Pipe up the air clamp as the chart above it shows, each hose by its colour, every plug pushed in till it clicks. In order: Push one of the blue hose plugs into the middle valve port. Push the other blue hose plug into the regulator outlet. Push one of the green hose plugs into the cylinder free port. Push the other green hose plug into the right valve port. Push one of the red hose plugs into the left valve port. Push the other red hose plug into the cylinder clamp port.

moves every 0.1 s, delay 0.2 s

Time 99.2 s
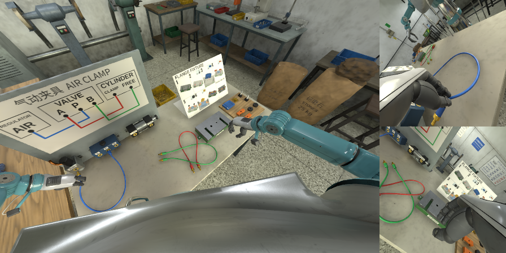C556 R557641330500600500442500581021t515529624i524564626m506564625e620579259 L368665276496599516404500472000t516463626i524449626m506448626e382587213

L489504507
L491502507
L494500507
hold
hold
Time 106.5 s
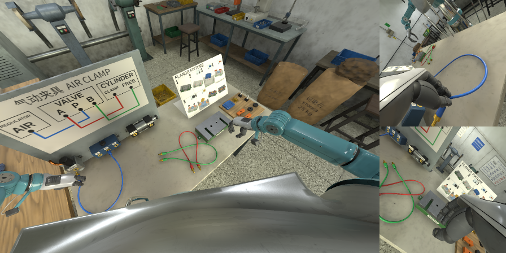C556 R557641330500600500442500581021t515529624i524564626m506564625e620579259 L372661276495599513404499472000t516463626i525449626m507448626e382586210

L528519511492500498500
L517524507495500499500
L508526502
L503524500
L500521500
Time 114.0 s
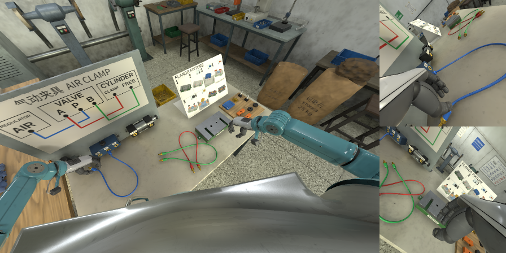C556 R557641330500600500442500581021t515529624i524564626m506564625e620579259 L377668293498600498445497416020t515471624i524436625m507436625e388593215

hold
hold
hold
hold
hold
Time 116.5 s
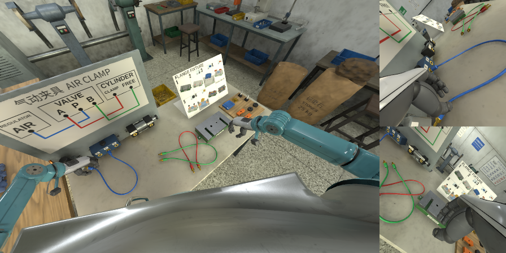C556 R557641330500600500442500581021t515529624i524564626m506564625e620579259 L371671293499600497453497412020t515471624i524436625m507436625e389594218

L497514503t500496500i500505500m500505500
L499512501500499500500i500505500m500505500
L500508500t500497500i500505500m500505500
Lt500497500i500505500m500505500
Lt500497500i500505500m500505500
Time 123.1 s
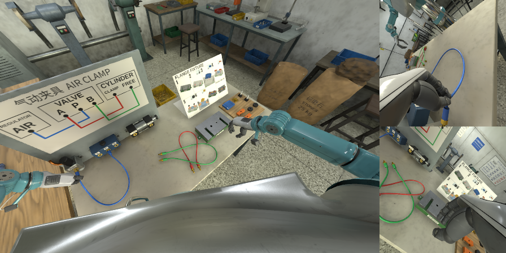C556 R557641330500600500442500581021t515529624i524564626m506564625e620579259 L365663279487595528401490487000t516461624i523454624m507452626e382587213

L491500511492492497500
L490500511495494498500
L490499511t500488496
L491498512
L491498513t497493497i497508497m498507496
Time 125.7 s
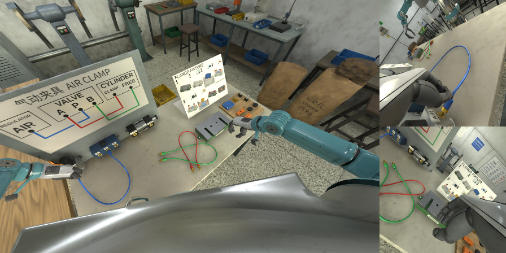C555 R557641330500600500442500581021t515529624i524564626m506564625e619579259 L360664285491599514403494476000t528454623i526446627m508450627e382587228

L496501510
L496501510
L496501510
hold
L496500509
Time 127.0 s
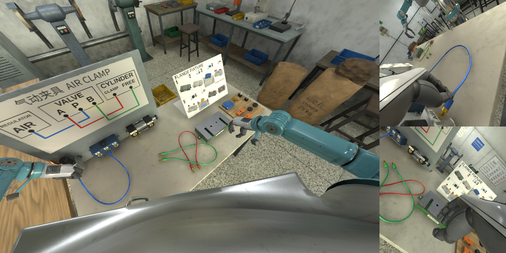C555 R557641330500600500442500581021t515529624i524564626m506564625e619579259 L361664285491599513403494476000t529455623i525446627m508451627e382587229

L496500509
L497501511
hold
L496501511
L498502512
L500503512
L500503512t485492497i497511496
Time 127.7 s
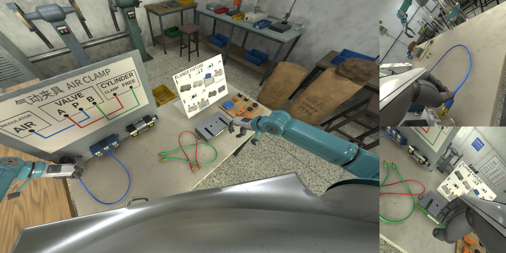C555 R557641330500600500442500581021t515529624i524564626m506564625e619579259 L361665286490599513403494476000t532455623i525447626m508452626e382587231

L499502510
L496500508
L494499505
L493499498
L492498495
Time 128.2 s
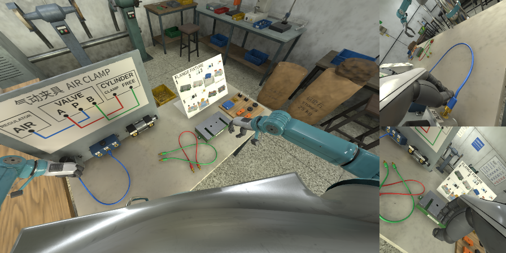C556 R557641330500600500442500581021t515529624i524564626m506564625e620579259 L361664288490598514403494476000t532454622i525450626m506459622e383587231

hold
Lt486494499i498504498m500495501
L502501502
L504503503t487493498
Lt488491497i498507497m500499500
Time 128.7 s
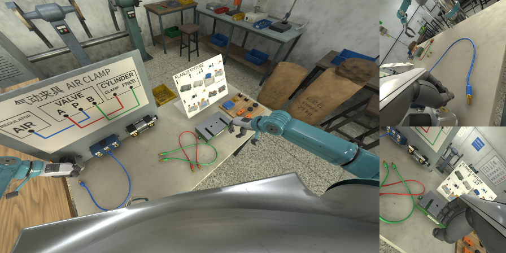C556 R557641330500600500442500581021t515529624i524564626m506564625e620579259 L359664287489598515403493476000t529456623i524449626m506457623e383586230

L501501501m500501499
Lt488495498i499506498m500499500
Lt487502500i500503499m500497502
Lt488503500i500502499
Li499502499
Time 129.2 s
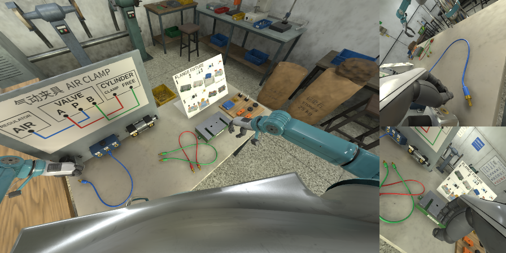C556 R557641330500600500442500581021t515529624i524564626m506564625e620579259 L360665288489598515403493476000t528455623i524448626m506454623e383587231

hold
hold
hold
L503500497
L505500493
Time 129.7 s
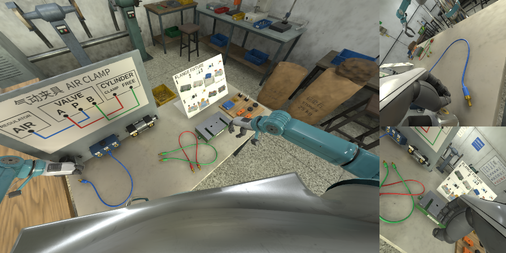C556 R557641330500600500442500581021t515529624i524564626m506564625e620579259 L360665288489598515403493476000t517459623i523448626m506452625e383587231

L507500490i500502500
L508500490
L509500490t499498499i499503499
L508500490
L508500489t499497500
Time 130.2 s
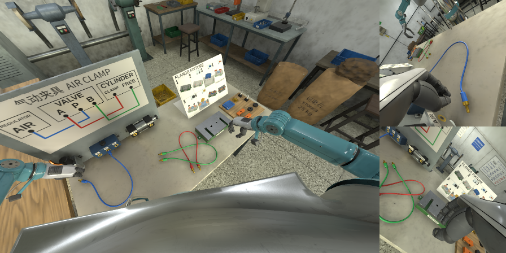C556 R557641330500600500442500581021t515529624i524564626m506564625e620579259 L363665284489598515403493476000t517459623i523448626m506452625e383588222

L509500489
L508500490e497497486
L507500492i500503499
L504500495
hold
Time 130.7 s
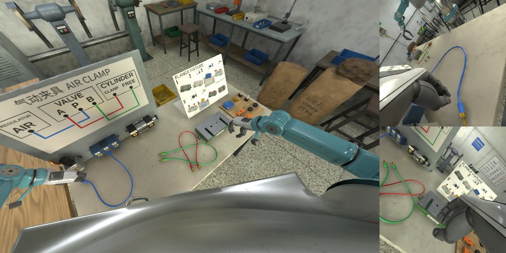C556 R557641330500600500442500581021t515529624i524564626m506564625e620579259 L368665279489598515403493476000t517459624i523448626m506452625e382587214

hold
Li499503499
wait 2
L500500501499495499500t500499499i499502499m500498500
L500499501498489499500t500504500i500496500m501493500
L500498501497480498500t499510500i500490500m501487501
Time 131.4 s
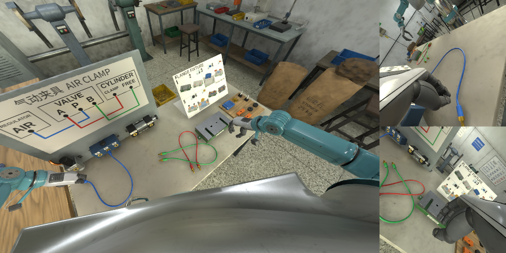C556 R557641330500600500442500581021t515529624i524564626m506564625e620579259 L368664278490598514404494473000t517459624i523448626m506451625e382587213

L500498502496472497500t499512501i500488500m500486501
L501498503496467495500
L500497503496466495500t500504500
L500497502497466494500i501499500
L500497502497469494500t499500500
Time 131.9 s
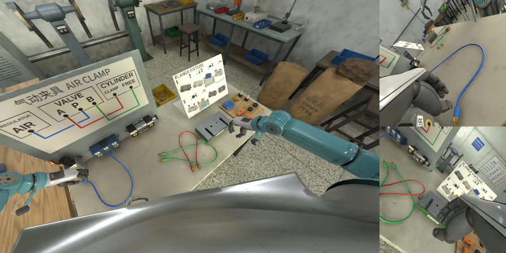C556 R557641330500600500442500581021t515529624i524564626m506564625e620579259 L369663279492600502428496431019t516470624i523436626m506436626e384587206

L500498502498476496500
L500499502499484497500
L500500500
L500500500500498500500
hold
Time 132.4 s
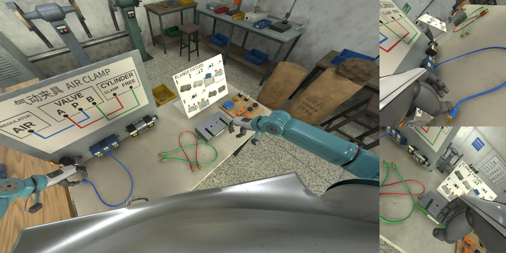C556 R557641330500600500442500581021t515529624i524564626m506564625e620579259 L369662279499600497458497409020t515471624i524436626m506435626e385588201

hold
hold
L500508499
L499517499
L499527500
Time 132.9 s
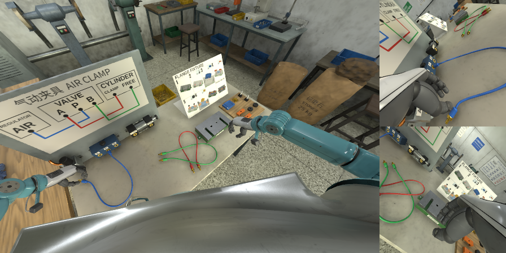C556 R557641330500600500442500581021t515529624i524564626m506564625e620579259 L369664279499600497458497409020t515471624i524436626m506435626e386588201

L499531500
L500526500
L500515500t500497500i500504500m500504500
L500508500t500495500i500506500m500506500
L500506500t500495500i500506500
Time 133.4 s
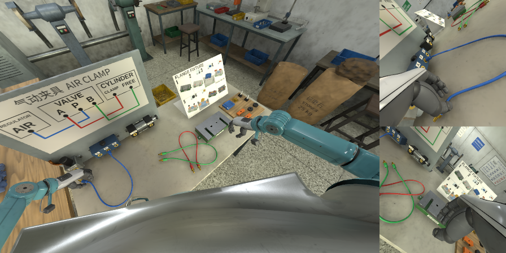C556 R557641330500600500442500581021t515529624i524564626m506564625e620579259 L368676279499600497458497409018t515470624i524437626m506436626e390594207

L500504500t500495500i500507499m500506499
Lt500496500i500506500m500506500
Lt500496500i500506500m500505500
L499502499500500500500t500495500i500506500m500505500
Lt500494500i500507499m500506500
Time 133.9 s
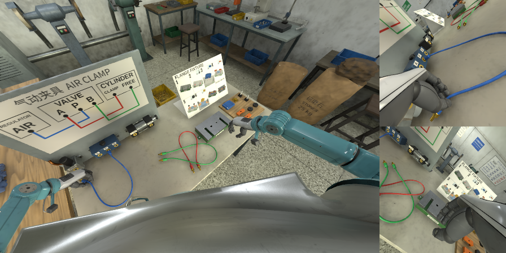C556 R557641330500600500442500581021t515529624i524564626m506564625e620579259 L368677279499600498458498409004t515464625i524446626m506445626e390595208

L500502498t500492499i500507498m500506499
Lt500495499i499505499
Lt501489496i498506498m500504497
Lt501483495i497508497m499507496
Lt502480494i497509497m499508496
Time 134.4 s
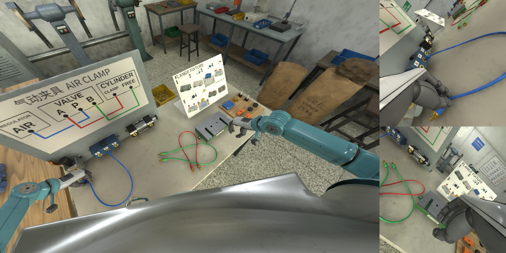C556 R557641330500600500442500581021t515529624i524564626m506564625e620579259 L368677279499600498458498409000t515464626i525450626m507448626e390595208

Lt502480494
hold
hold
hold
L501496498
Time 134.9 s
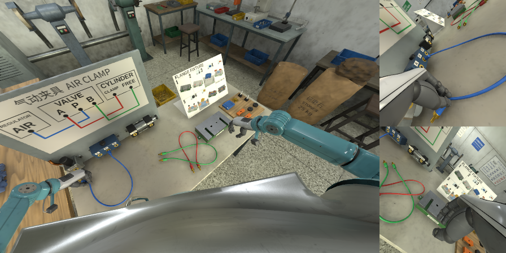C556 R557641330500600500442500581021t515529624i524564626m506564625e620579259 L368677279499600498458498409000t515463626i525451625m506448626e390595208

L502490497500501500500
L502485496501506501500m499509495
L502484496501513502500t502482494i497507497m499508496
L501487496502519502500t501487496i498505498m500506497
L499490498503522503500t501488496
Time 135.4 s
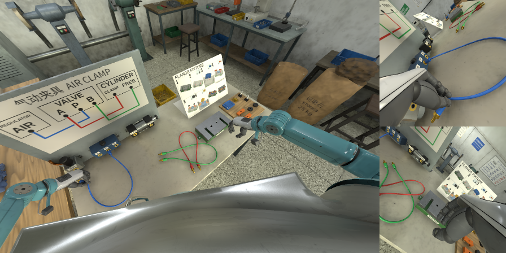C556 R557641330500600500442500581021t515529624i524564626m506564625e620579259 L369672278497600499450497413000t514463626i525452625m506448626e388592205

L499492498504524503500i498504499
L499492497504524503500
L500492497504524502500
L500493497503524502500
L499493498504523501500t501487497
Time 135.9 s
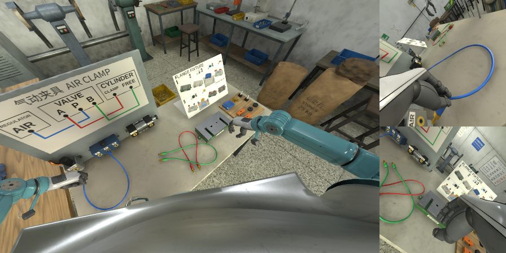C556 R557641330500600500442500581021t515529624i524564626m506564625e620579259 L369667276493599508419499442000t515463626i525450626m507448626e385589208

L498493497504522501500t501487496
L499494497503518501500
L499496499502512500500t501487496i497507497
L500498499501506500500m499506497
L500499500t501486496
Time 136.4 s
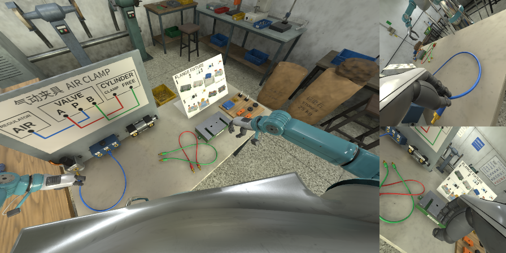C556 R557641330500600500442500581021t515529624i524564626m506564625e620579259 L368664276496599516404500473000t515463626i525449626m507448626e383588213

hold
hold
Li497508497
Lt501485495
Lm499507496
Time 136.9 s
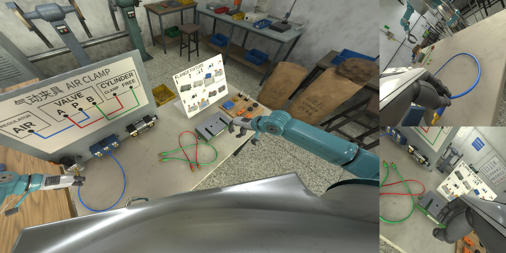C556 R557641330500600500442500581021t515529624i524564626m506564625e620579259 L368664276496598517403500475000t515462626i525449626m507448626e383587213

hold
Li497509497
hold
Lt502484495
hold
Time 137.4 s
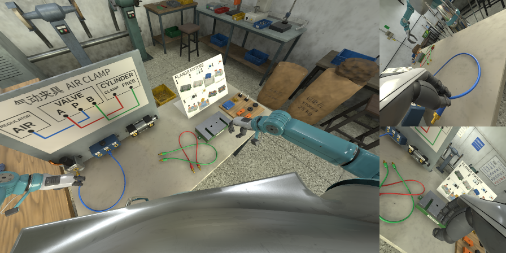C556 R557641330500600500442500581021t515529624i524564626m506564625e620579259 L368664276496598517403500475000t515462626i525450626m506448626e383587213

Lm499508496
L499501500t502483494
L497503500i497508497
L496504499m500508496
L495505499t501487496i498506498m500506497
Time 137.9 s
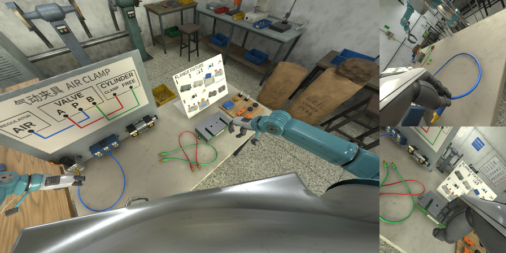C556 R557641330500600500442500581021t515529624i524564626m506564625e620579259 L368665276496598517403500475000t514463626i525450626m506448626e383588214

L495505499t501488497i498505498m500505498
hold
hold
Li498505498m500506497
Lt501487496
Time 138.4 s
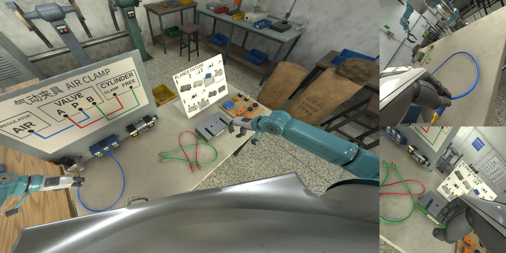C556 R557641330500600500442500581021t515529624i524564626m506564625e620579259 L366666275496598517403500475000t514463626i524451625m506448626e383588215

L499500500
Li498506498
hold
Lt501486496
hold
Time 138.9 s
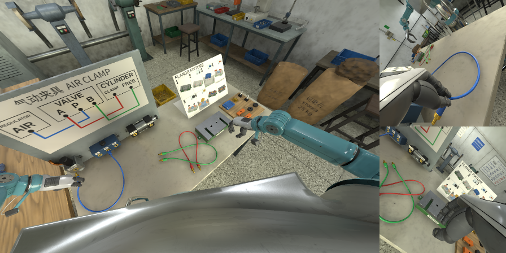C556 R557641330500600500442500581021t515529624i524564626m506564625e620579259 L366666275496598517403500475000t515463626i525450626m507448626e383588216

L500500501m499507497
L498500505t501486495
L497500508t501485495
L495501509
L495501509i497507497
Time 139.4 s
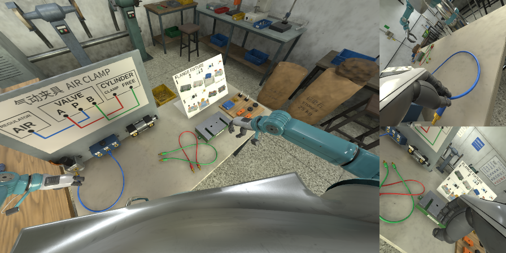C556 R557641330500600500442500581021t515529624i524564626m506564625e620579259 L365666277496598517403500475000t515463626i525450626m507449626e383588218

L495500508m499507496
L496499505t502484495
hold
L499500501i498508497
Lt502483494
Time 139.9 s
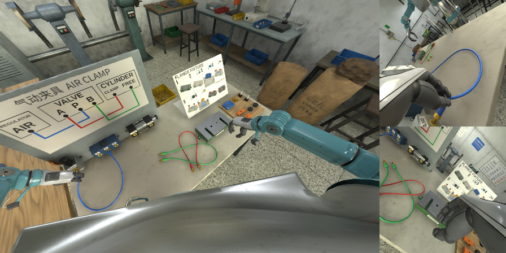C556 R557641330500600500442500581021t515529624i524564626m506564625e620579259 L363666280496598517403500475000t515462626i524449626m507448626e383588223

Li497509497m499508496
hold
Lt502482494
Lt502481494i497509497m499509496
hold
L499499501
L497496504t502480493
L495493506
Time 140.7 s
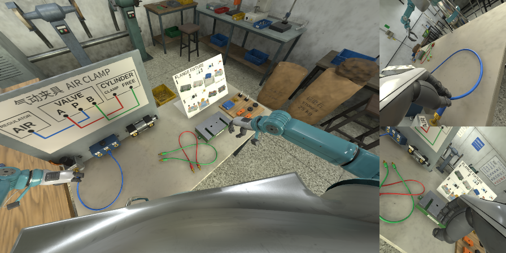C556 R557641330500600500442500581021t515529624i524564626m506564625e620579259 L363666280496599517403500475000t515463626i525452625m506449627e383588224

L494492508m499509495
L493493510
L493496510
L493497510
L492498510
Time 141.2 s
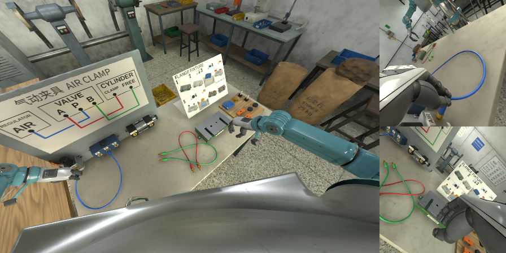C555 R557641330500600500442500581021t515529624i524564626m506564625e620579259 L361664283496599516403500475000t515462626i525451625m507448627e382587227

L491498511
L491498510
L492498507
L492497506
L492497506
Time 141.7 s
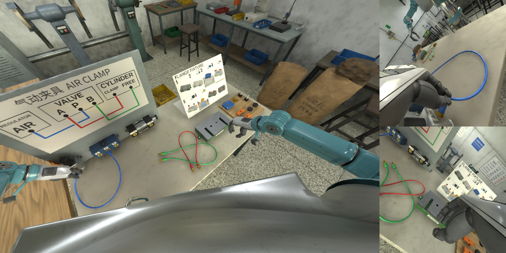C555 R557641330500600500442500581021t515529624i524564626m506564625e619579259 L360664284497599515403501475000t516461625i525451625m507445627e382586231

hold
L495499507
L496500509
L497500510
L498500509
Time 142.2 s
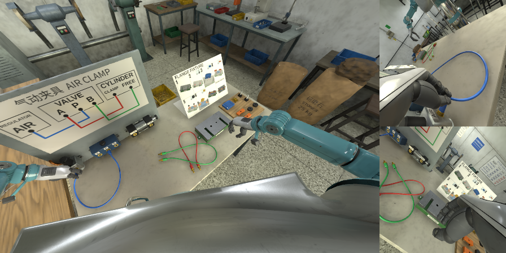C555 R557641330500600500442500581021t515529624i524564626m506564625e619579259 L360664284497599515403501475000t516460625i525450625m507444628e382586232

L497500509
L496499508
L495498507
hold
hold
hold
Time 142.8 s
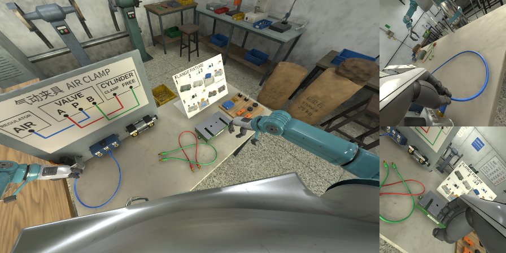C555 R557641330500600500442500581021t515529624i524564626m506564625e620579259 L360664284497599515403500475000t516460625i525450625m507444628e382586231

L497499504
L500499501
L502498499
L503498498
L502498498t500490496i498503499m499506496
L502499498t500501498i500492501m500496498
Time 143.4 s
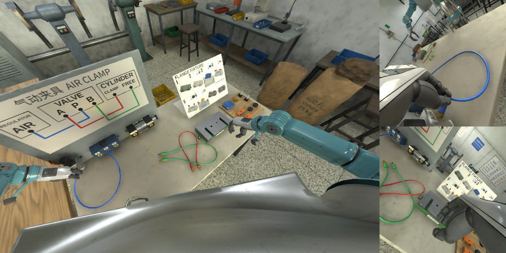C556 R557641330500600500442500581021t515529624i524564626m506564625e620579259 L361664283496599516403500475000t515460625i525451625m507447627e382587226

L501499498t500509499i500485501m500490498
L501497498t500510500i499485500m500489499
L501492499t500509500i498489497m500492500
L501487499t500504500i499494499m500497500
L504482494498500499500i500498500
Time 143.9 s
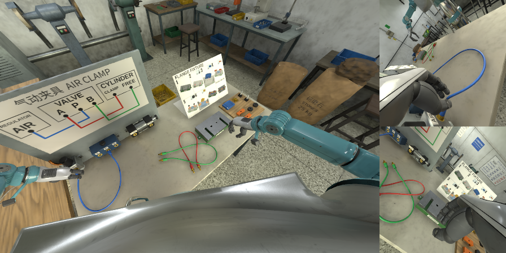C556 R557641330500600500442500581021t515529624i524564626m506564625e620579259 L362662282496598517403500475018t515470624i523437625m506436625e382587224

L510480488496500499500i501500501e491489475
L520482485495497499500e493489468
L530487486494493498500
L542493496495485498500
L552498508497477498500
